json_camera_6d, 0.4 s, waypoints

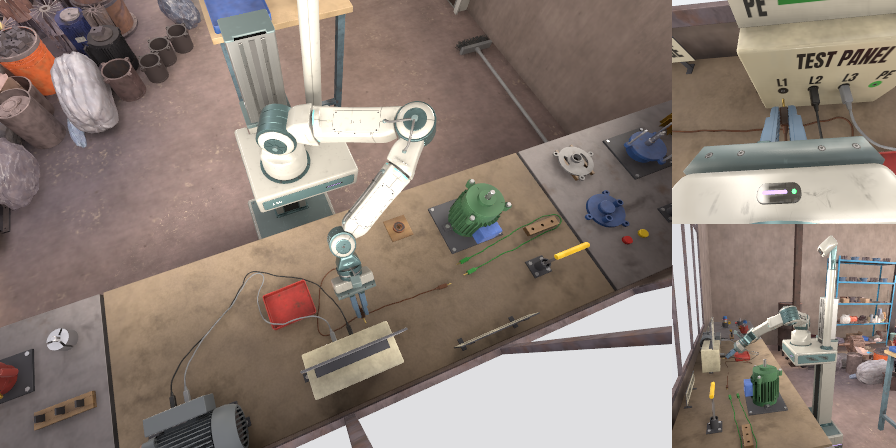R 74 251 935, 27 91 31, -93 33 -17, 12. Base. Camera 1044, 2 -40 -92
{"arm": {"position": [0.074, 0.251, 0.935], "rotation": [0.256, 0.243, -0.936, -0.929, 0.329, -0.169], "gripper": 0.012}, "base": [0.000, 0.000, 0.000]}

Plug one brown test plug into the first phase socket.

{"arm": {"position": [0.075, 0.254, 0.936], "rotation": [0.253, 0.245, -0.936, -0.932, 0.321, -0.168], "gripper": 0.000}, "base": [0.000, 0.000, 0.001]}
